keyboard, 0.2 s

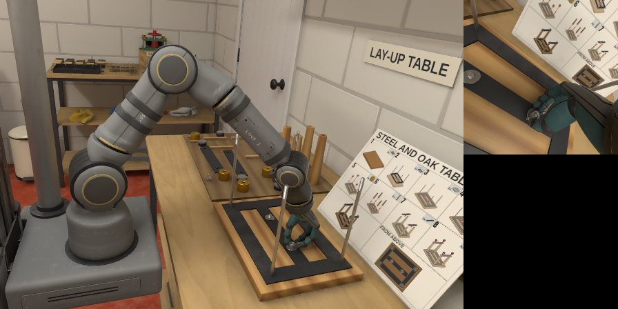R 197 522 701, -30 95 4, 94 29 16, 19, tips 12 23 104, 20 54 105, 6 55 105. Base. Camera 571, 4 40 92, 100 -9 0

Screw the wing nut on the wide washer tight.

> d1 s1 e24 x2
